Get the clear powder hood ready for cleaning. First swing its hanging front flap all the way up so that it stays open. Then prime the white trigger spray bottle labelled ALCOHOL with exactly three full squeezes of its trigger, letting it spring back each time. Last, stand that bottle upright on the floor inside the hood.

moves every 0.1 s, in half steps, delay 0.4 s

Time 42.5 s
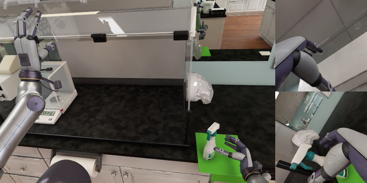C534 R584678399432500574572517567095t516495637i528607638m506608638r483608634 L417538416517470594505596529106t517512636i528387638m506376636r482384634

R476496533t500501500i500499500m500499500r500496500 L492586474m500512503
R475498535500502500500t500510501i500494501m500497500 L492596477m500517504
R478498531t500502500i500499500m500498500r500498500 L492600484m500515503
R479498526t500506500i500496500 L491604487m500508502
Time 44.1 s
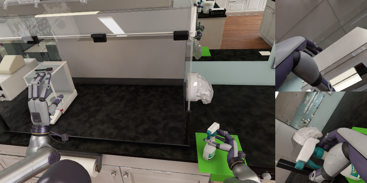C534 R575677411433500574573517566082t517503637i527600638m506601638r484601634 L410590407517474595504597526106t517512636i528385637m505384638r482384634

Rt502524501i499487500m500488500
Rt502522501i499492500m500491500
Rt501526498i499489499m500488499
Rt501528497i499488499
Rt501528496
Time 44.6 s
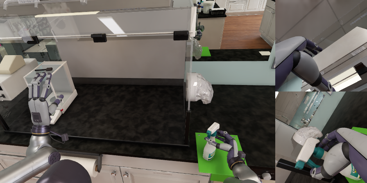C534 R575677411433500574573517566060t518515638i526591638m506592638r484601634 L410590407517474595504597526106t517512636i528385637m505384638r482384634

Rt501528495
Rt501528494
Rt501528494
hold
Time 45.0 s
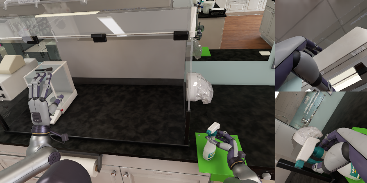C534 R575677411433500574573517566047t516526640i526589638m506590639r484601634 L410590407517474595504597526106t517512636i528385637m506384638r482384634

hold
Rt498485498i500502500m500499500
Rt498479499i500503500
Rt498474498i500504500
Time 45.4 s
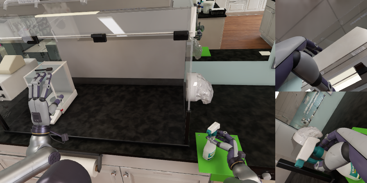C534 R575677411433500574573517566044t513530640i526590638m505590639r484601634 L410590407517474595504597526106t517512636i528385637m506384638r482384634

Rt498474495i500502500
Rt498478495i500499500
Rt498492497
Rt499503500i500498500
Rt500507501m500500499
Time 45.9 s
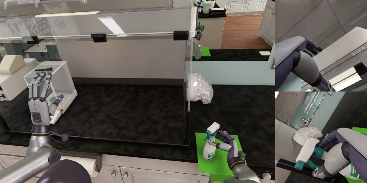C534 R575677411433500574573517566069t510506638i526593638m505590639r484601634 L410590407517474595504597526106t517512636i528385637m506384638r482384634

Rm500501500
Rm500501500
Rm500500501
Rt501505501m500500499
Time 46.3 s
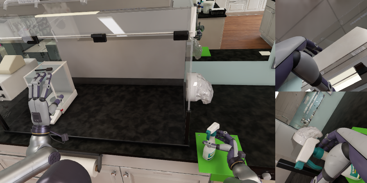C534 R575677411433500574573517566080t508494635i526592638m505590639r484601634 L410590407517474595504597526106t517512636i528385637m505384638r482384634

Rt502510501i499493500m500494499
Rt504525502
Rt503525502m500500499
Rt502521501m500496499
Rt503526499i500495499m500492499
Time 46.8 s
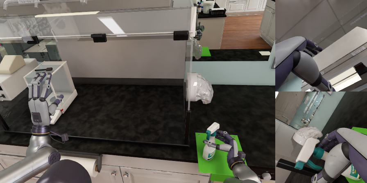C534 R575677411433500574573517566071t510502636i526590638m505590638r484601634 L410590407517474595504597526106t517512636i528385637m505384638r482384634

Rt504528497i499493499m500488498
Rt505528496i499492499m500487498
Rt506527495i499489498m500486497
Rt506527494i499488498
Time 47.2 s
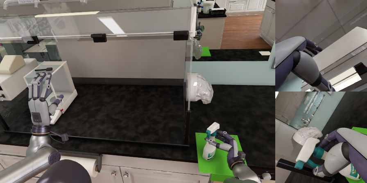C534 R575677411433500574573517566052t511521639i526588639m505589638r484601634 L410590407517474595504597526106t517512636i528385637m506384638r482384634

Rt507527494i499486498
hold
hold
Rt499482498i500505500m500505500
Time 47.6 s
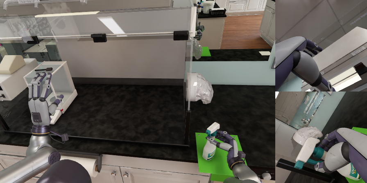C534 R575677411433500574573517566043t512528639i526588638m505588638r484601634 L410590407517474595504597526106t517512636i528385637m506384638r482384634

Rt499477498i501507500m500508500
Rt499472497i501509500m500510500
Rt499478496i500503500m500504500
Rt499489498i500498500m500497500
Rt500503500i500496500
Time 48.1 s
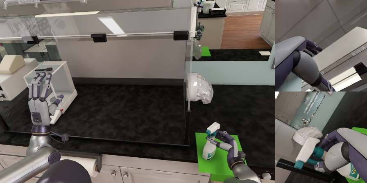C534 R575677411433500574573517566057t512518639i526591638m505591638r484601634 L410590407517474595504597526106t517512636i528385637m506384638r482384634

Rt501511501m500496499
Rt502511501
hold
Rt501504500
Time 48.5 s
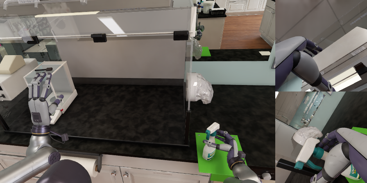C534 R575677411433500574573517566083t510495635i526594638m505595639r484601634 L410590407517474595504597526106t517512636i528385637m505384638r482384634

hold
hold
Rt501509500i499493500m500493500
Rt503523500
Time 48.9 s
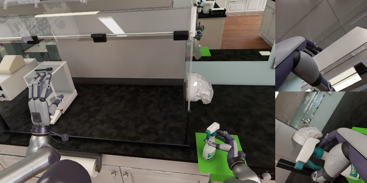C534 R575677411433500574573517566068t512508636i526592638m506592638r484601634 L410590407517474595504597526106t517512636i528385637m506384638r482384634

Rt501519501
Rt502520501i499493500m500492500
Rt503523499i499489499m500489499
Rt504528496i499486498m500488498
Rt505528496i499485498m500486497
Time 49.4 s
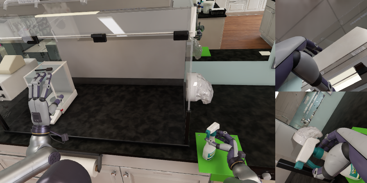C534 R575677411433500574573517566055t513518637i526589638m505590638r484601634 L410590407517474595504597526106t517512636i528385637m506384638r482384634

Rt506527495m500486496
Rt506527495i499486498m500486496
hold
hold
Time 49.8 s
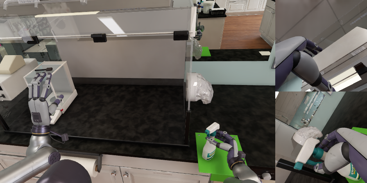C534 R575677411433500574573517566045t512526639i526586638m505587639r484601634 L410590407517474595504597526106t517512636i528385637m505384638r482384634

Rt498482498i501511500m500511500
Rt497474498i501515500m500512500
Rt497472496i501515499m500512500
Rt498477495i501506499
Rt500490497i500497500m500499500
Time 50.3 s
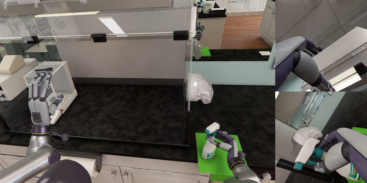C534 R575677411433500574573517566048t512523639i526588638m506589638r484601634 L410590407517474595504597526106t517512636i528385637m505384638r482384634

Rt501502500i499493501m500496500
Rt502510502m500495500
Rt501509501i500497500
Rt501506501
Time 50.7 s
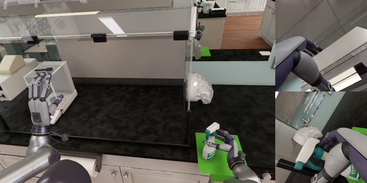C534 R575677411433500574573517566091t509493635i527600638m506600638r484601634 L410590407517474595504597526106t517512636i528385637m506384638r482384634

hold
Rt500502500
hold
R500502500t506501500i500498500m500497499r500497500
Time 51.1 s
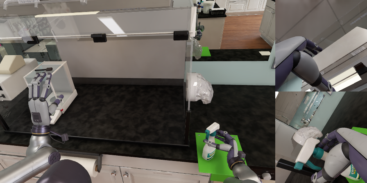C534 R575677411433500574573517566075t511503636i526594638m505595638r484601634 L410590407517474595504597526106t517512636i528385637m505384638r482384634

R500512500506500494500t506506500i499492500m500491499r501492500
R499522503511500488500t504511501i499488500m500488500r501488500
R502524503515500483500t501513500i499489500m500490500r501488500
R502522503515500483500t500511500i500501500m500502500r501488500
R502518503510500489500t500506499i500497499m500499499r500499500
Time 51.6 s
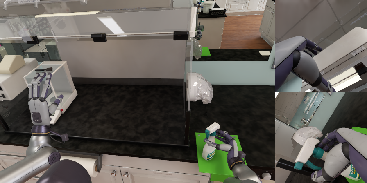C534 R575678411433500574574515566069t515506637i526592638m506591638r484598634 L410590407517474595504597526106t517512636i528385637m505384638r482384634

R503512505t502516498i499490498m500495498r500497499
R506506506t503529493i498478496m500486497r500495499
R507502507t503531491i498479495m500486497
R507500507t501520494i499483496m500488498r500496500
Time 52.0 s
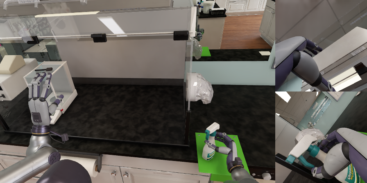C534 R576682412433500575575500567051t516519637i526585638m505586638r485587634 L410590407517474595504597526106t517512636i528385637m506384638r482384634

R506500506t500510498i499488498m500493500r500497500
Rt500503500i499493499m500496501
R503500501t499496501i500498500m500500501r500499500
Rt499495501i500499500
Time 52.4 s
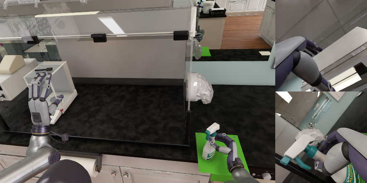C534 R577683413433500574574500567023t518535634i524573637m505575636r485582633 L410590407517474595504597526106t517512636i528385637m506384638r482384634

Rt499495501i500501500m500501500
Rt500501500i500496500m500496500
Rt500509498i499493499m500494499r500499500
Rt501517496i499488497m500492498r500498500
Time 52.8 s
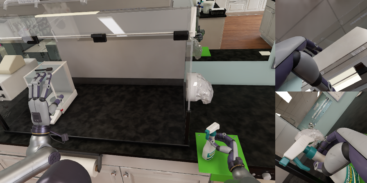C534 R578683414433500574574500567028t517529636i524572637m505574637r486580633 L410590407517474595504597526106t517512636i528385637m505384638r482384634

Rt502520494i499487496m500492497r500497500
hold
Rt502520494i499486496m500491497r500498500
R500500500r500497500
Rt502523493i499485495m500490497
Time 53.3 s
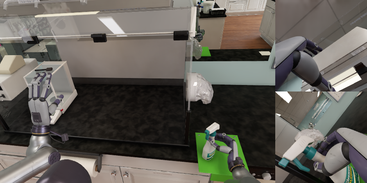C534 R578683414433500574574500567023t517531636i524569638m506571638r486577633 L410590407517474595504597526106t517512636i528385637m506384638r482384634

Rt502527491i499483494m500490496r500496499
Rt503530489i498481493m500489496r500496499
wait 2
R498480497
R493460493500502500500
R480442484502506499500
R465442475500508500500
R440454467500512500500
R420470466500516500500
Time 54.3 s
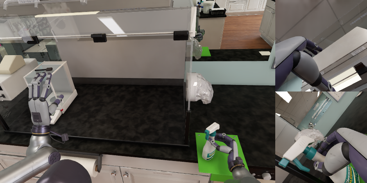C534 R577681413433500575575500567022t517531636i524569638m505570638r486576633 L410590407517474595504597526106t517512636i528385637m505384638r482384634

R404484477500518500500
R400494494501518502500
R398498509500518500500
R403498523500518500500
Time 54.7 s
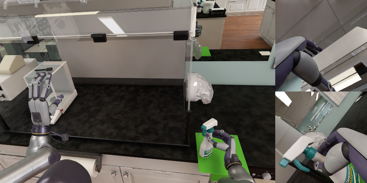C534 R568670408440500580580500560022t517531636i524569638m505570638r486576633 L410590408517474595504597525106t517512636i528385637m506384638r482384634

R404498536500518500500
R410498549502518499500
R415498560502518499500
R423498565500518500500t504531488
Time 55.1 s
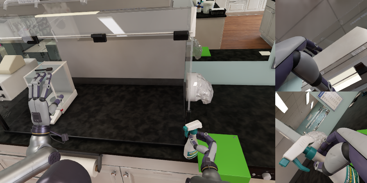C534 R546669407452500588588500548022t517531636i524569638m505570638r486576633 L410590407517474595504597525106t517512636i528385637m505384638r482384634

R427498572500518500500
R434498579501516502500
R442498583501516502500
R448498584500518500500
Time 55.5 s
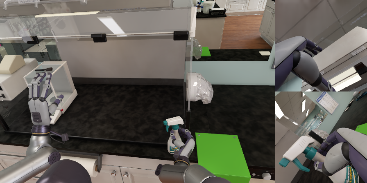C534 R528669418466500594594500534022t517531636i524568638m506570638r486576633 L410590407517474595504597525106t517512636i528385637m505384638r482384634

R454498590500518500500
R459496591502518499500
R469496587502518499500
R474496584500516500500
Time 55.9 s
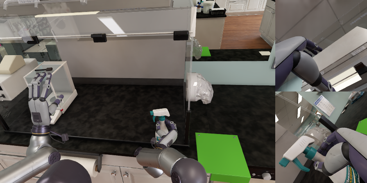C534 R514669436479500598598500521022t517531636i524569638m506570638r486576633 L410590407517474595504597525106t517512636i528385637m505384638r482384634

R480498575501514502500
R484502568503514501500
R488506558502512499500
R491510549502508499500
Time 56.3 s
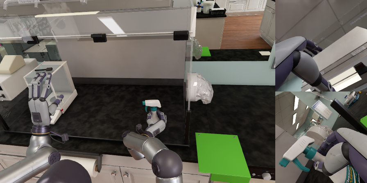C534 R506670456493501600600500507022t517531636i524569638m505570638r486576633 L410590408517474595504597525106t517512636i528385637m506384638r482384634

R495516537502506499500
R499520520500504500500
R501512509
hold
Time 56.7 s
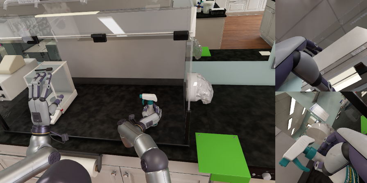C534 R503671470503500600600500497022t517531636i524569638m505570638r486576633 L410590407517474595504597525106t517512636i528385637m506384638r482384634

hold
hold
hold
R500498500
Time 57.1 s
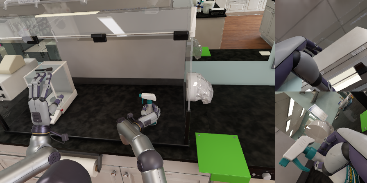C534 R502675474505501600600500495022t517531636i524569638m506570638r486576633 L410590407517474595504597525106t517512636i528385637m505384638r482384634

R500502500
R500506500
R500508500
R500506500
R500504500
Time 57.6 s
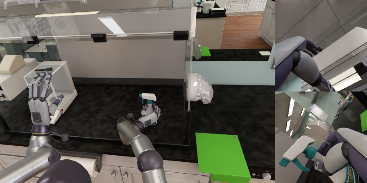C534 R502675474505501600600500495022t517531636i524569638m505570638r486576633 L410590407517474595504597526106t517512636i528385637m505384638r482384634

R500504500
R500506500
R500506500t505531488m500489495
R499506498
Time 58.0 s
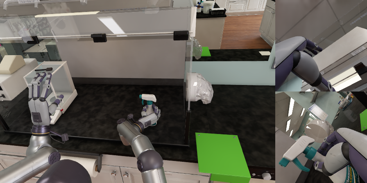C534 R502677474505501600600500495022t517531636i524569638m505570638r486576633 L410590407517474595504597526106t517512636i528385637m505384638r482384634

R499508498
R500498500
hold
hold
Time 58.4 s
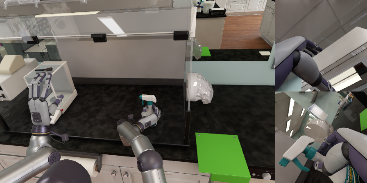C534 R502678474505500600600500495022t518531636i524569638m506570638r486576633 L410590407517474595504597526106t517512636i528385637m505384638r482384634

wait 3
Rt502518495i499490497m500494498r500499500
R497500499t500502500i500499500m500499500r500499500
Rt500499500i500501500m500501500r500501500
R500500500t500499500i500501500m500502500r500502500
Rt501499499i500502499m500502499r500503500
Rt501498500i500502500m500502500r500503500
